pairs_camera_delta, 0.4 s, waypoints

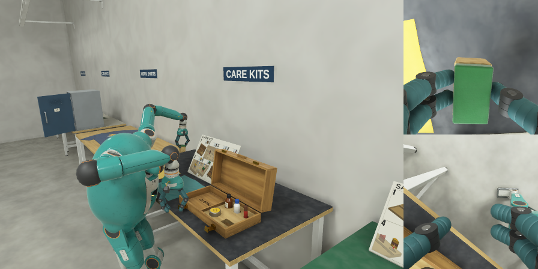R -115 306 1158, 4 97 24, -99 0 16, 39, tips 0 -29 145, 12 28 147, -12 28 147. L -158 91 2251, -4 97 24, 91 -6 41, 31, tips 0 25 145, 12 -23 147, -12 -23 146. Base. Camera 775, -4 -97 -24

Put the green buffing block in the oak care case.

R: position x=+0 y=+0 z=+0 grip=+1 thumb thumb_x=+0 thumb_y=+0 thumb_z=+0 index index_x=+0 index_y=+0 index_z=+0 middle middle_x=+0 middle_y=+0 middle_z=+0 | L: position x=+16 y=-6 z=-117 rotation rx=-5.5 ry=+27.3 rz=+5.2 grip=-15 thumb thumb_x=+0 thumb_y=-12 thumb_z=-4 index index_x=+0 index_y=+10 index_z=-3 middle middle_x=+0 middle_y=+7 middle_z=-2 | base forward=+0 left=+0 turn_left=+0.0
